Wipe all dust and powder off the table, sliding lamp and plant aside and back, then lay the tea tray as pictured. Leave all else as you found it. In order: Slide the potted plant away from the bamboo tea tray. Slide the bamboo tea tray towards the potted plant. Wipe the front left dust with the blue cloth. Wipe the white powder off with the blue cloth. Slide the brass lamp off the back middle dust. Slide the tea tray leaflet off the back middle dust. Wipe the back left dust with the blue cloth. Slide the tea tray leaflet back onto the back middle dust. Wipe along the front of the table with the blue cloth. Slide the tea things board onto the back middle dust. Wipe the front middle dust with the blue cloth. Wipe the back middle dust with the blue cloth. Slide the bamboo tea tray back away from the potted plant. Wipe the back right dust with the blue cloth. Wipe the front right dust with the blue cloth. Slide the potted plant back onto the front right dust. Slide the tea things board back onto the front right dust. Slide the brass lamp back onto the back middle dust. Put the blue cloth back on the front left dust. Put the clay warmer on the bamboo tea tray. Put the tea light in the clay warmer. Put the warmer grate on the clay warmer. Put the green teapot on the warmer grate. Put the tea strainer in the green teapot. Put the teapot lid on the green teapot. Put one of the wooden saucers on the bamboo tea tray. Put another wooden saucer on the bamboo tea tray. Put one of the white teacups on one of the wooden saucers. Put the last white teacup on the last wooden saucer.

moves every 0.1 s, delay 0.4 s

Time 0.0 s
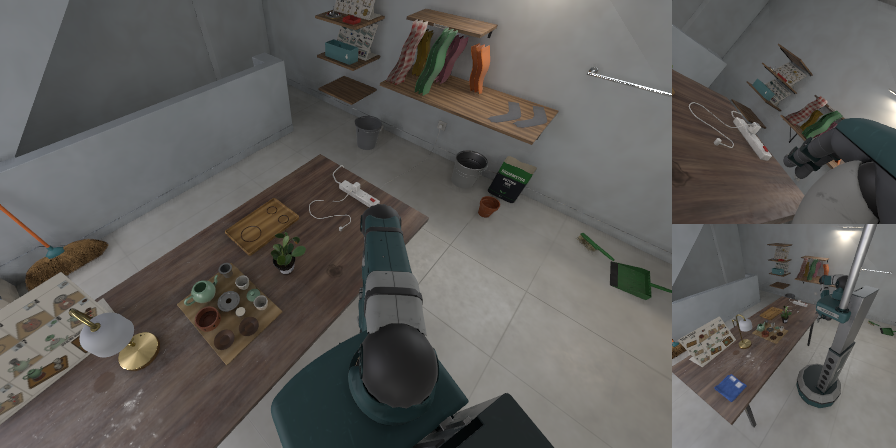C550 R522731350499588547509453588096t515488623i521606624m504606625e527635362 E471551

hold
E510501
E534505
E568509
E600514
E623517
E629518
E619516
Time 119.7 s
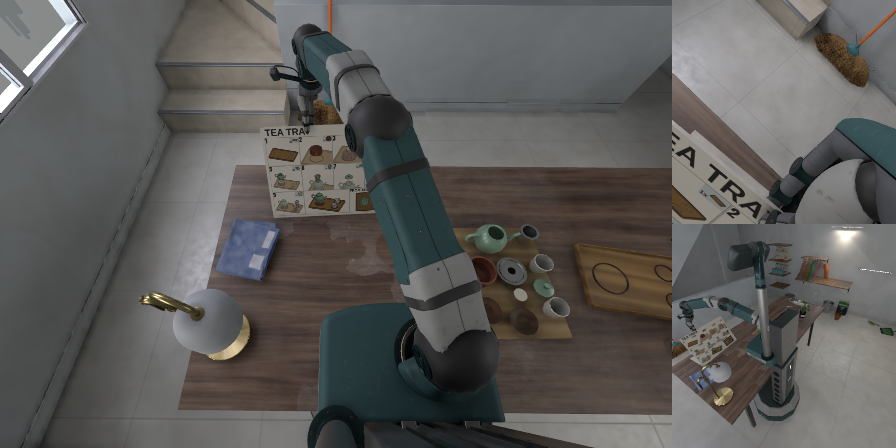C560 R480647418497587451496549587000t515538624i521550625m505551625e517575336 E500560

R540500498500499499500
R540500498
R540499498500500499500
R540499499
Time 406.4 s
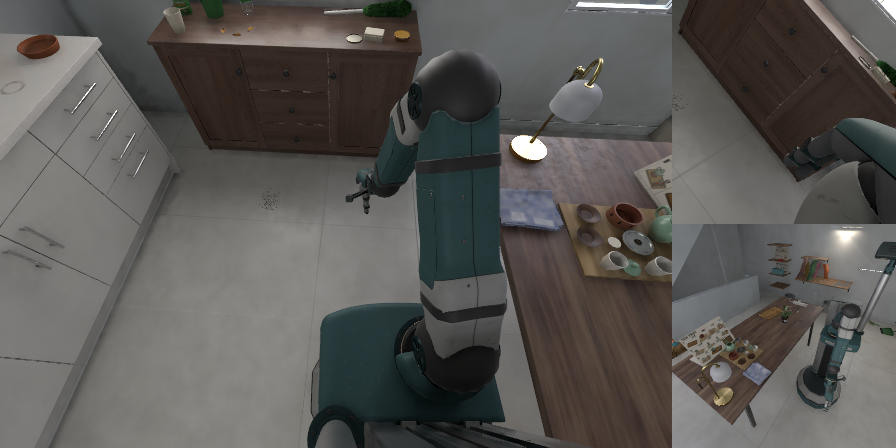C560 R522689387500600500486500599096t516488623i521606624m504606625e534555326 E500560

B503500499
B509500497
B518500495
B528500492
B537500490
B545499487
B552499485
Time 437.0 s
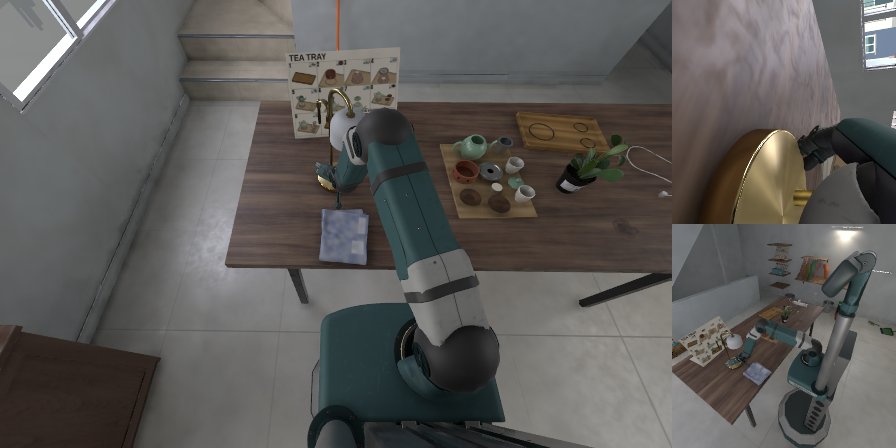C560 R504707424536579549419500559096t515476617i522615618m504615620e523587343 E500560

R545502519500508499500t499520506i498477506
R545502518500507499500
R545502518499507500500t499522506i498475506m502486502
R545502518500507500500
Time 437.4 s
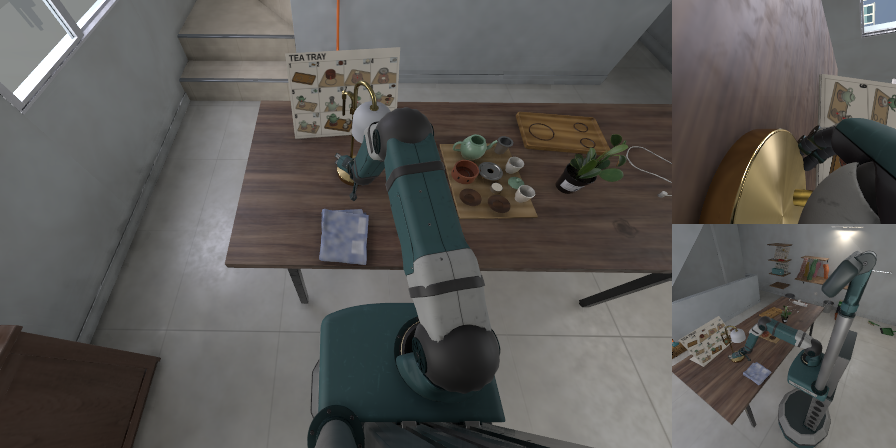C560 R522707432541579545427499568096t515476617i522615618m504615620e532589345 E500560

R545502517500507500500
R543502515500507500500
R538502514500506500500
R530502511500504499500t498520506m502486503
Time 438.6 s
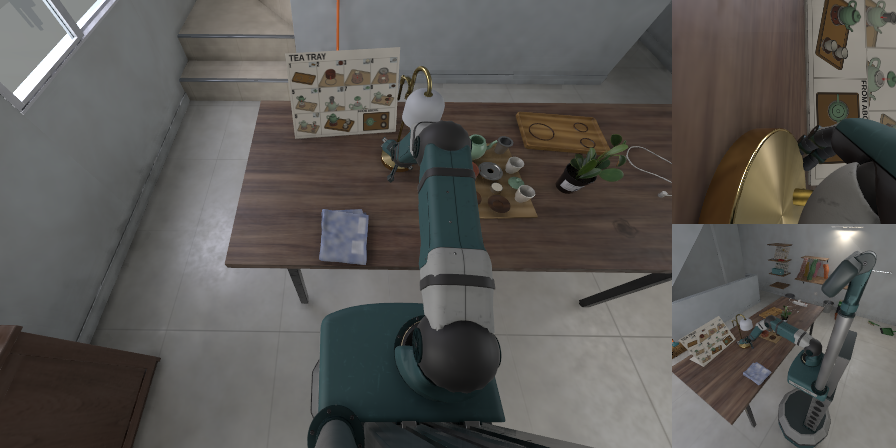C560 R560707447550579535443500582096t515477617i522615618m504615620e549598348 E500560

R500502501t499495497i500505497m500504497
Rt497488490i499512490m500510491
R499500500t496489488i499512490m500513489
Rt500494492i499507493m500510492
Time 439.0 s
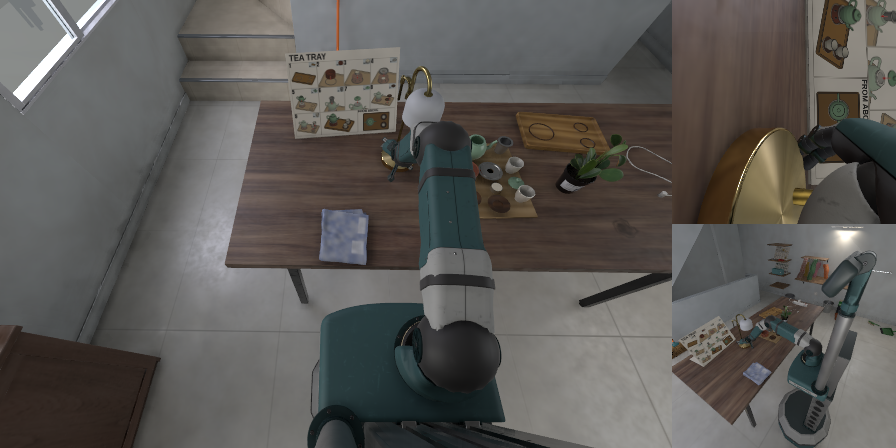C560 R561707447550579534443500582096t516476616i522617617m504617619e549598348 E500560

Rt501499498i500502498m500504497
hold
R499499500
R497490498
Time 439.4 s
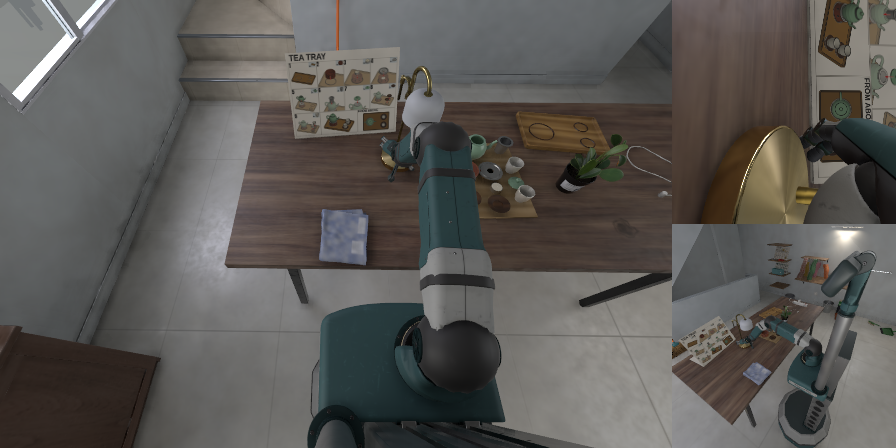C560 R561708447550579534443500582096t514464606i522629607m504629609e549598348 E500560

R494480495500499500500
R486475490500498500500
R478476484500497500500
R471478477500496501500
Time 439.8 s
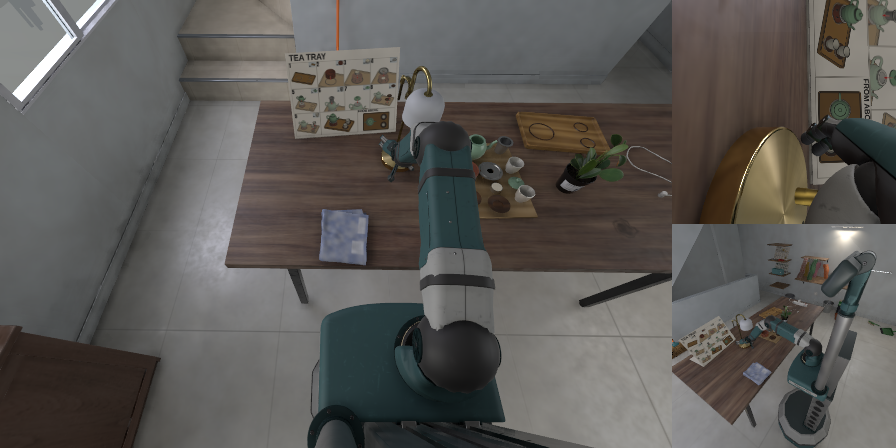C560 R560707447550580534443500582096t515464606i522630607m504631608e549598348 E500560

R467480470499497503500
R469485462498500506500
R472492457496504510500
R476497454495506512500
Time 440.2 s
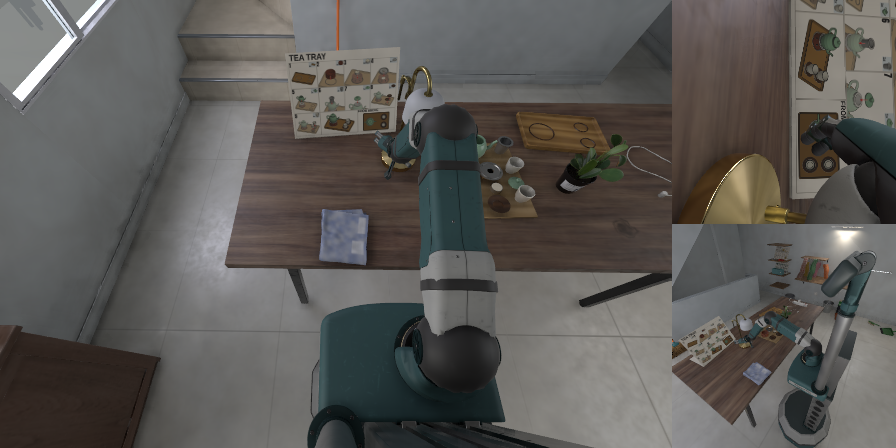C560 R553697441548579537440500580096t515464606i522630607m504631608e546587345 E500560

R477498454495507512500
R476498454495507512500
R475498453495507512500
R476499453495506511500
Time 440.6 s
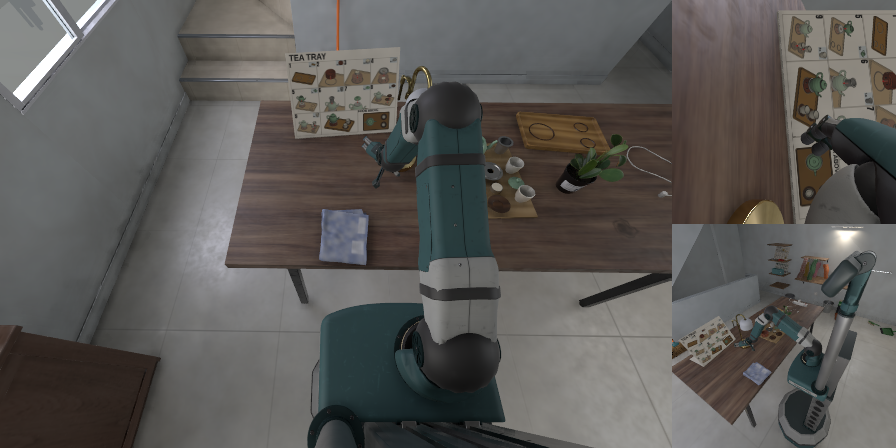C560 R539692422539586532443495582096t515464606i522630607m504631608e539571338 E500560

R476499453494506511500
R476499454494506511500
R476498454494506511500
R475498454494506511500
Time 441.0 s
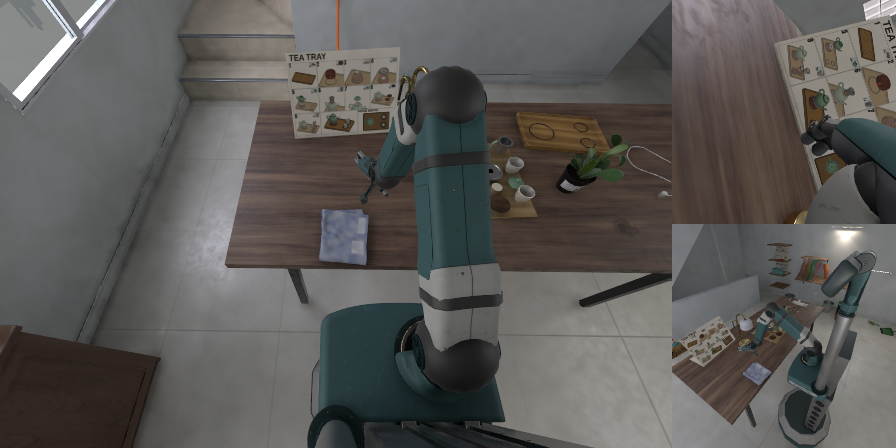C560 R528691402526593524452492587096t515464606i522630607m504630608e535562332 E500560

R475498454493505510500
R476499454493504509500
R477499456494504509500
R481499465495503507500
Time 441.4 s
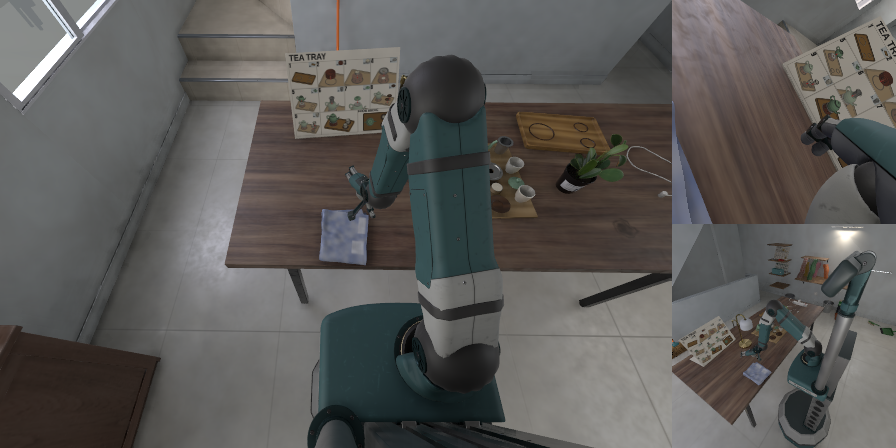C560 R518691382513598514461492592096t515464606i522630607m504630608e530556326 E500560

R486500475496502505500
R492500487
R496500495498500501500
R498500500499500500500
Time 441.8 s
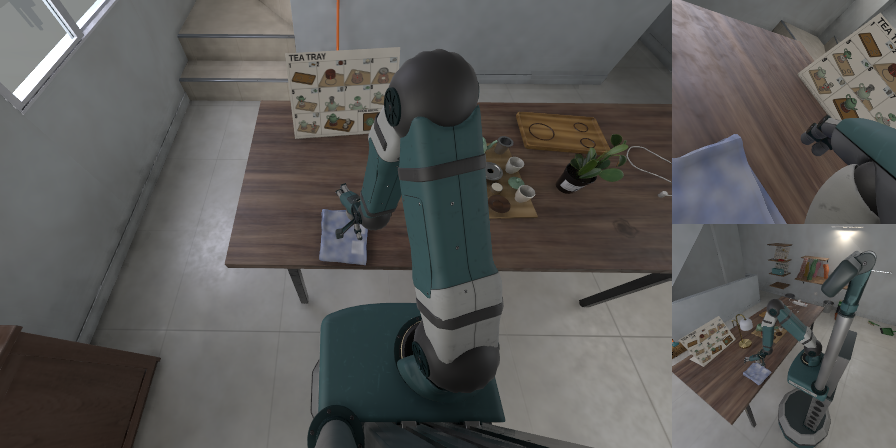C560 R508690365501600506467495594096t515464606i522630607m504630608e525552321 E500560

hold
R500500500
hold
Rt500500501i500499501
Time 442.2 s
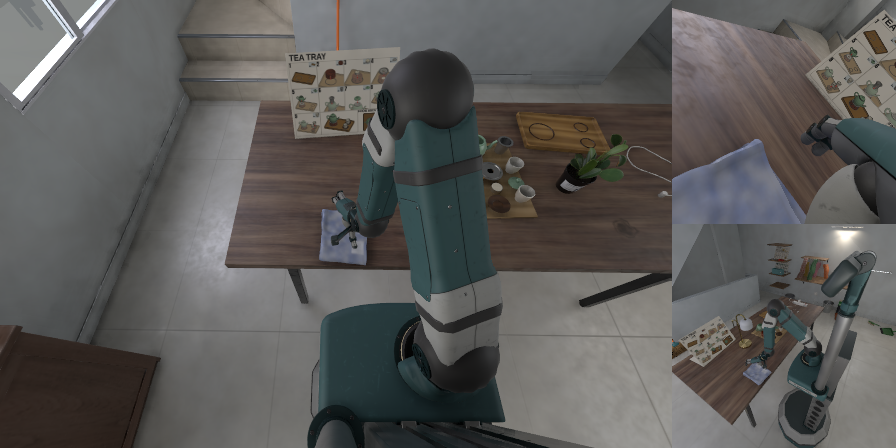C560 R506690361499600503468497595096t515464606i522630607m504630608e524551320 E500560

Rt501504505i500495506m500497503
Rt502511510i500487512m500490509
Rt502518513i500482514m500484513
Rt501519512i500483511m500484512
Rt501514508i500487507m500488508
Rm500490505
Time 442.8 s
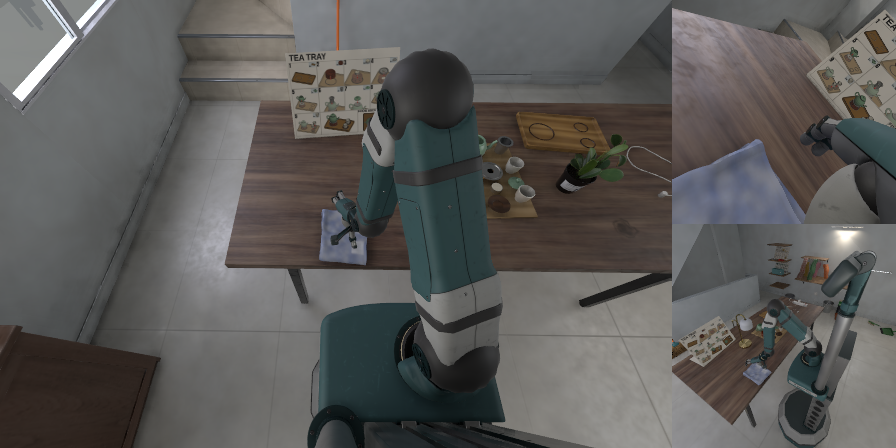C560 R506690361499600503468497595096t515466609i522627610m504629610e524551320 E500560

Rt498503501m500494502
hold
R500505500499500500500
R499518501496500499500
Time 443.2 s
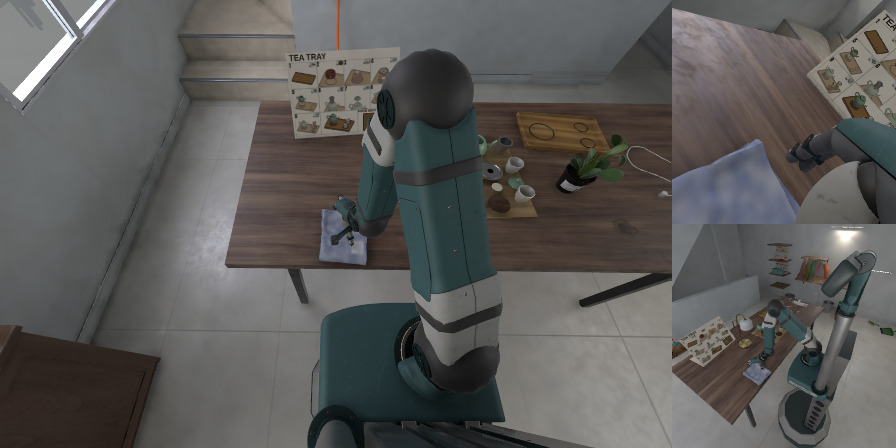C560 R506690361499600503468497595096t517485622i522609623m504612623e524551320 E500560

R499527502495500498500
R499529502496500499500
R500526501498500499500
R500522500
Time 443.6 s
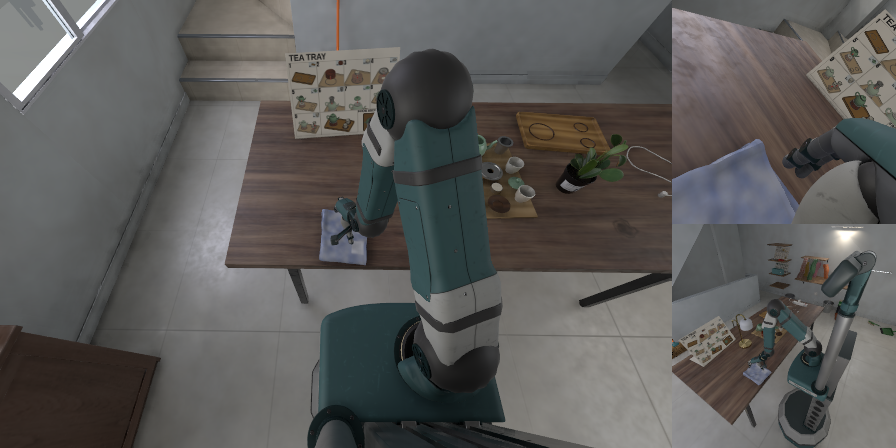C560 R506692361499600502468498595096t515488623i521604625m504606625e523554322 E500560

R494516503500499500500
R483508507500496500500
R470503512500494500500i500502499
R459503517499492500500t501500500i500503499
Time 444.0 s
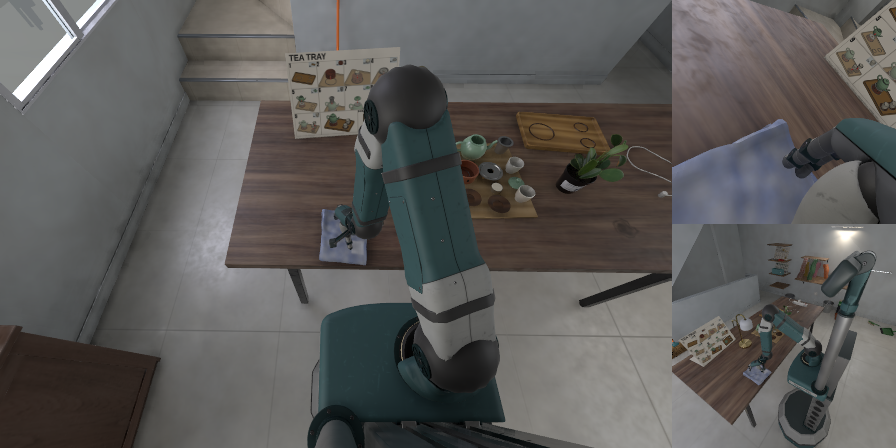C560 R506703361501600497468503595096t515488623i521604625m504606625e521563330 E500560

R452503519499491500500m501501501
R450502519499491500500i501504499
R448502519498492500500m501501501
R448503519498492500500t501501500i501502499
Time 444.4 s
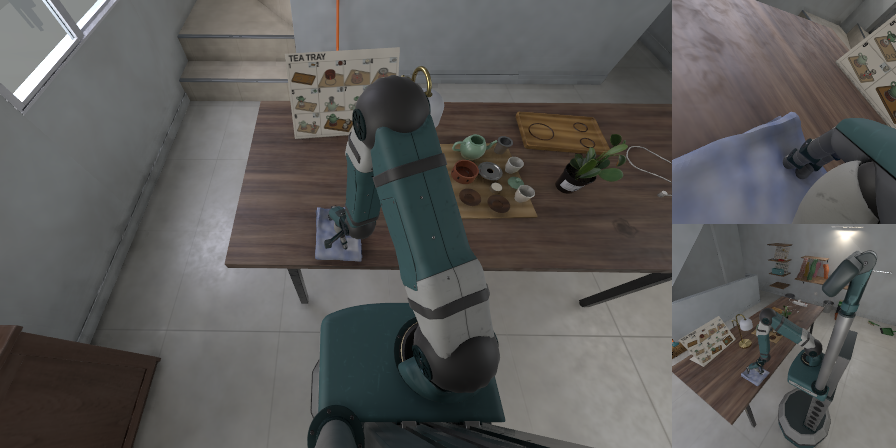C560 R498706366501600498462502593096t514487623i521603625m503606625e515566330 E500560

R449503518499493500500
R449503518499493500500t500502500
R453503516499494500500
R464503511499496500500m502502501
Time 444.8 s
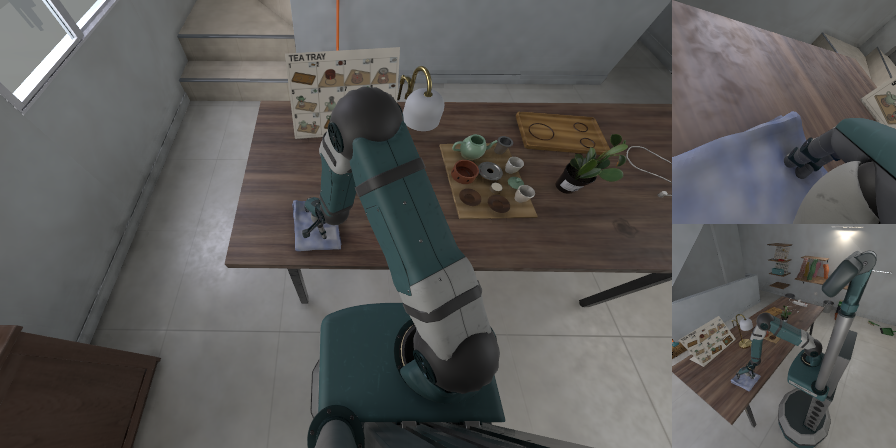C560 R480706374501600498453502588096t515487623i521606624m504606625e509568329 E500560

R476503506499497500500i501505498m502502500
R487503502
Ri501505498
R498503498498500499500t501501500
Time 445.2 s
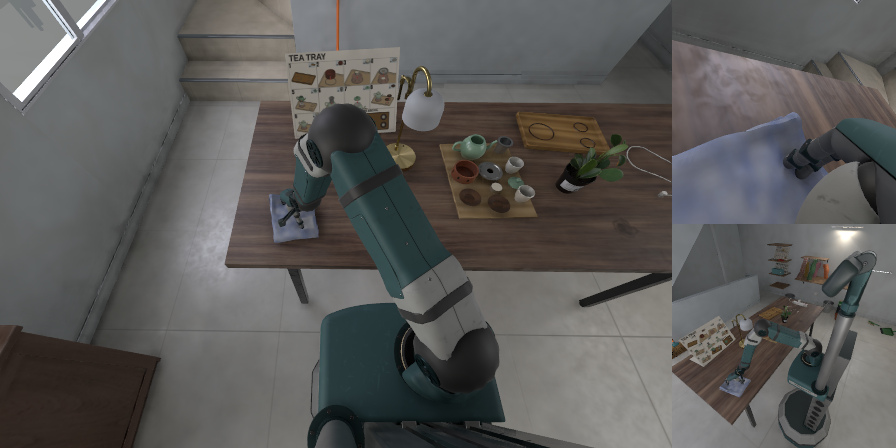C560 R460706383501600499444502583096t515488622i521604625m504606626e500575328 E500560

Rt501502500
Rt501502500
Rt501503501
Rt501503501m500499500
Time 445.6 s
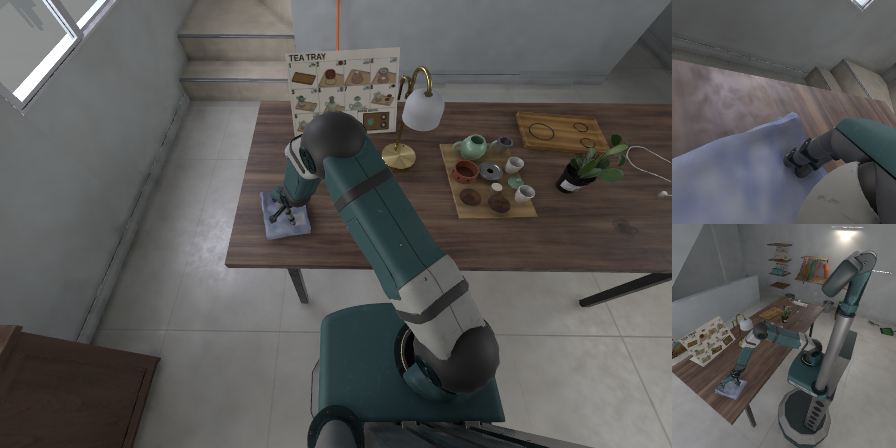C560 R455706384501600499443502582096t515489623i521606624m505607625e499576328 E500560

hold
Ri501502499
hold
Rm501499501
Rm501498501
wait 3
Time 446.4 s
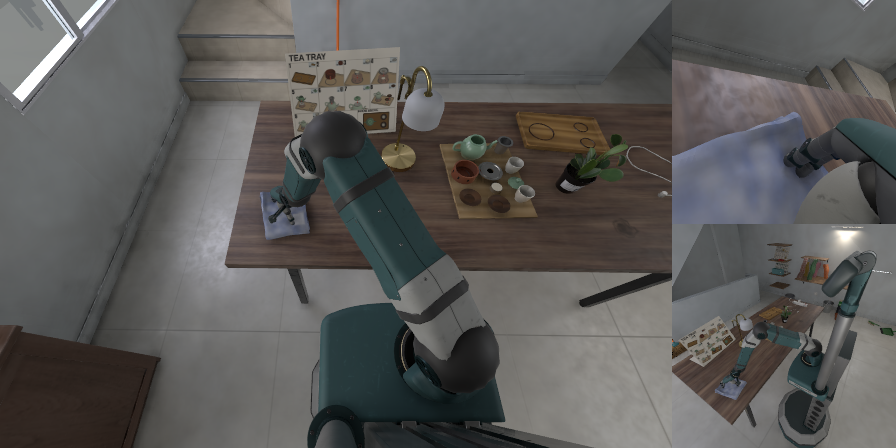C560 R455706384501600498443502582096t516492623i521606624m504607625e499576328 E500560

hold
Rm500498501
Ri500503498
hold
hold
Ri501504498
Ri501504498
Ri501505498
Ri501505497
Ri501505497
Ri501505497
Rt500501500
Ri501505497
Ri501505497
Ri501505497m501497501
Ri501505497
Ri501505497
Ri501506497
hold
hold
Ri501505497
hold
Rm501497500
hold
hold
hold
Ri500504497
Rm501497501
hold
hold
hold
hold
Rm500497501
Rm500497502
hold
hold
R499503499
Ri501504498
Rm501498501
hold
Rm501498500
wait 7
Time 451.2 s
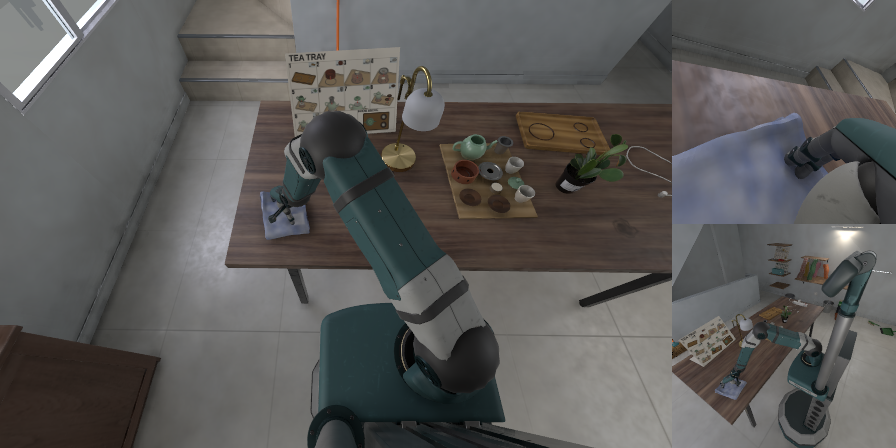C560 R455706384502600498443502582096t516492623i521607624m504606625e499576328 E500560

Rt501501500
Rm501499500
hold
Ri500505497m501499501
Ri500505497
Ri500504497
hold
hold
Rt500501500
hold
hold
hold
hold
hold
hold
hold
hold
hold
hold
hold
hold
hold
Rm500499500
hold
hold
hold
hold
hold
Rm501499501
hold
hold
hold
hold
Ri501504498
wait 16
R499489498
R499475497
R501460493t499499501i500503499
R504450488500499500500t499496501i500499501
R506447483m499501499
R507448480500499500500t500498500
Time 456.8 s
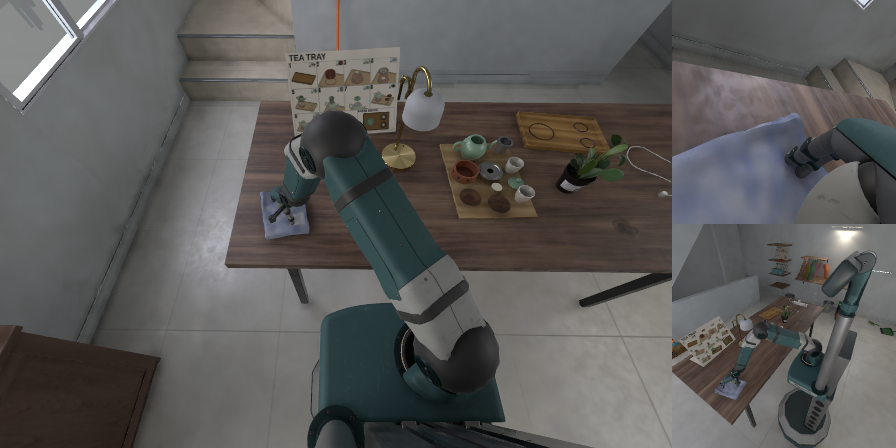C560 R455704383502600498443503582096t516492622i521608623m504607625e499575327 E500560

R508449478500499500500
R508449478501498500500i500499500
R508448477
R507449477500499500500
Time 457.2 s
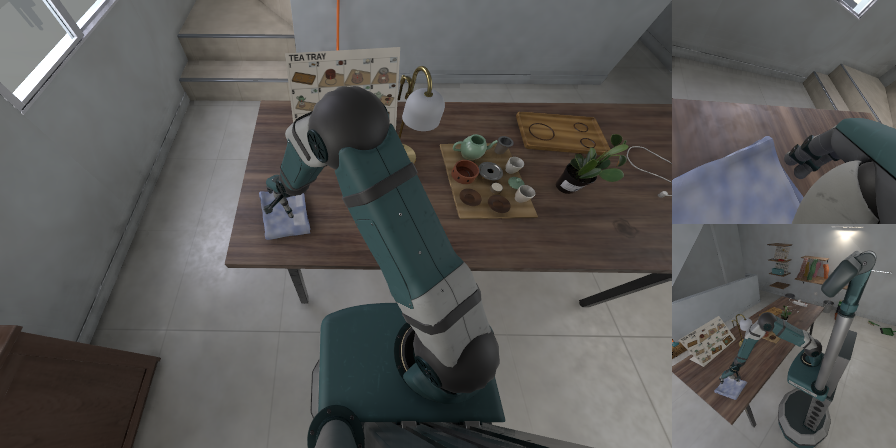C560 R457683378501600498442502581096t515488623i522607624m504606625e507555315 E500560

R506450478500499500500
R506452479500498500500
R505461483
R504474488500499500500
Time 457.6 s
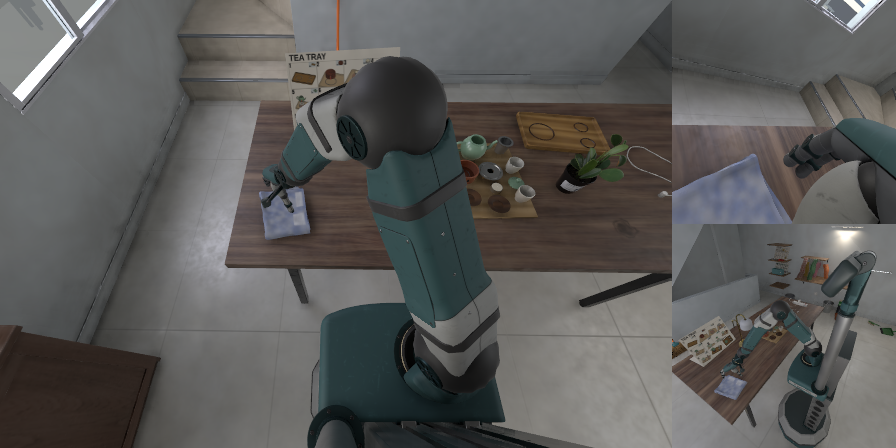C560 R460661369501600499440501580096t515488623i522605624m504606625e516540300 E500560

R502487494
hold
hold
hold
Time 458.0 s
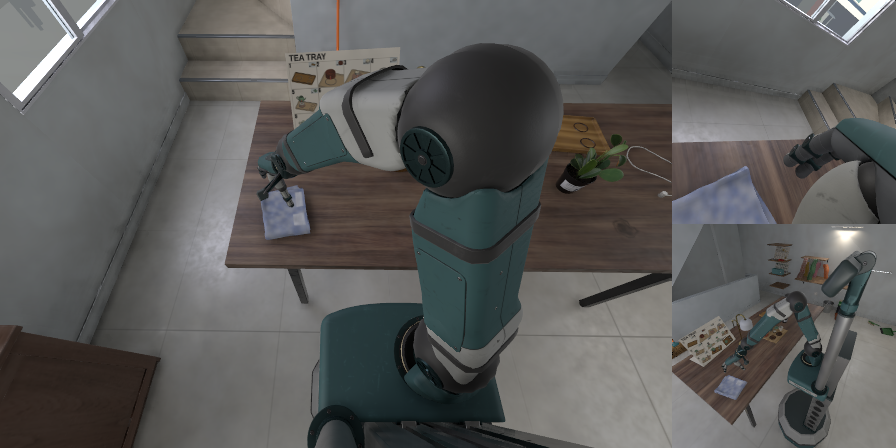C560 R463644362500600500439500579096t515488623i522605624m504606625e524534289 E500560

hold
B500500499
B500500495
B500500489
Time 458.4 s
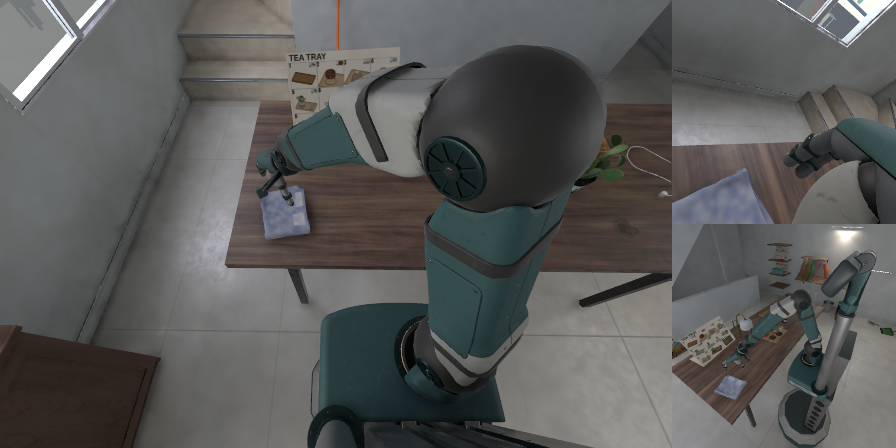C560 R463641360500600500438500579096t515488623i522605624m504606625e526532286 E500560

B500500480
B500500472
B500500463
R501500501 B500500456
B500500449
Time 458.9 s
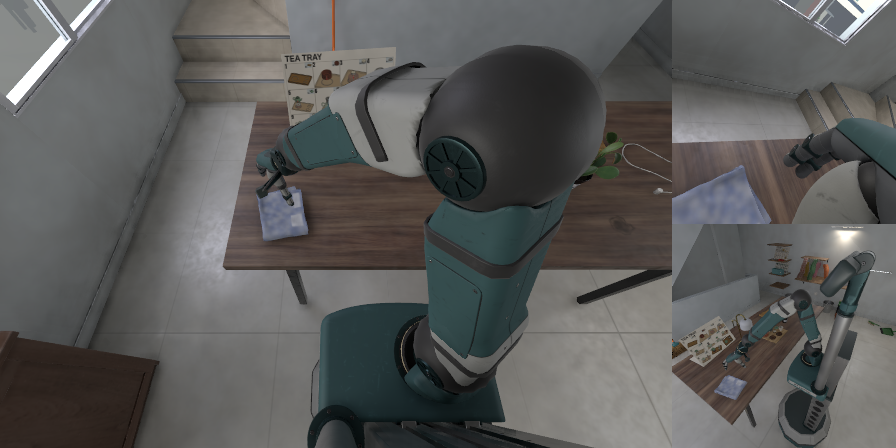C560 R463641360500600500438500579096t515488623i522605624m504606625e526532286 E500560

B500500443
B500500437
B500500432
B500500426
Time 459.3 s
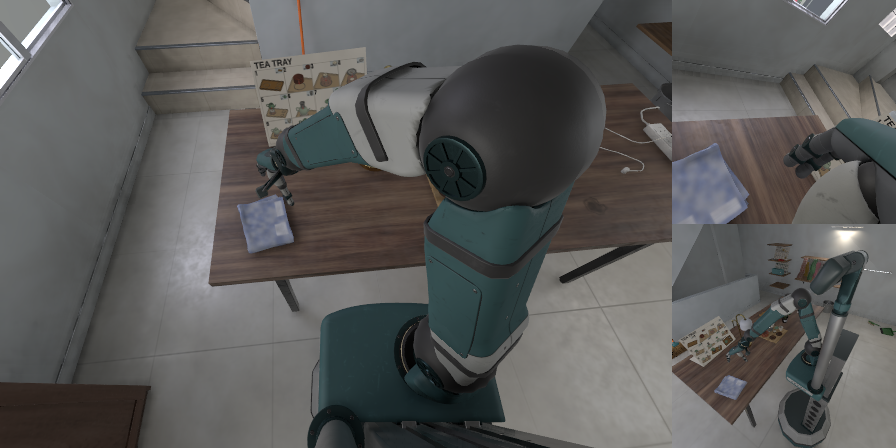C560 R464641360500600500438500579096t515488623i522605624m504606625e526532286 E500560

R501500500 B500500422
B500500420
B500500418
B500500415
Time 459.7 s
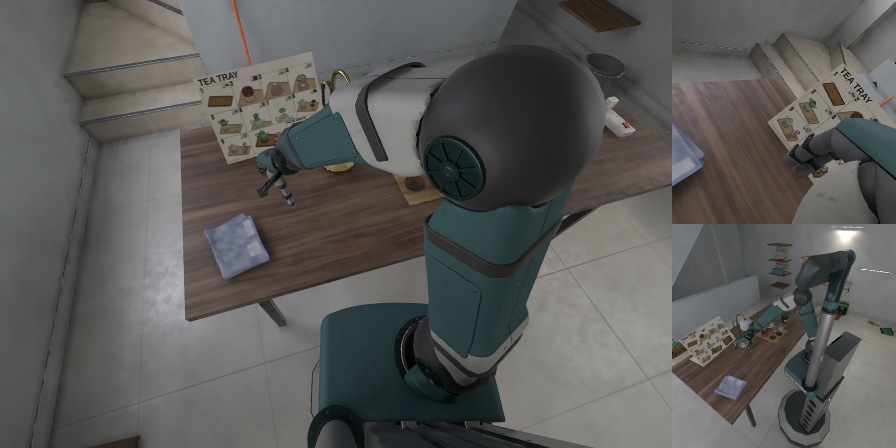C560 R463641360500600500438500579096t515488623i522605624m504606625e525532286 E500560

B500500414
B500500414
B500500416
B500500418
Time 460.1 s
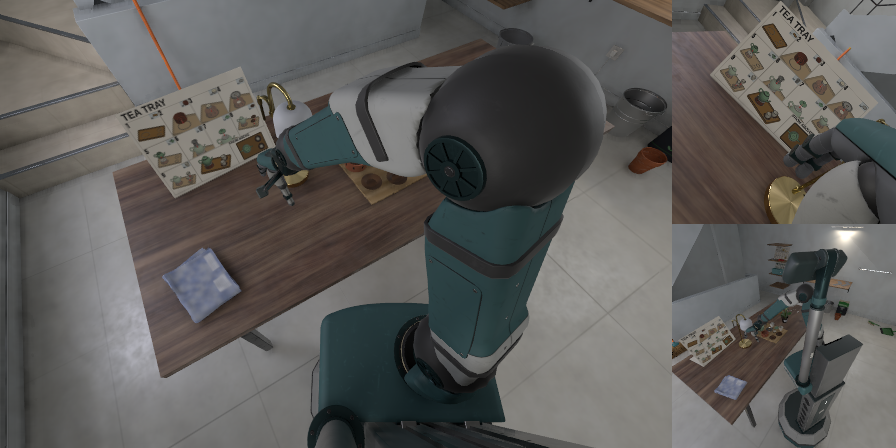C560 R464641360500600500438500579096t515488623i522605624m504606625e526532286 E500560

B500500419
B500500423
B500500428
B500500433
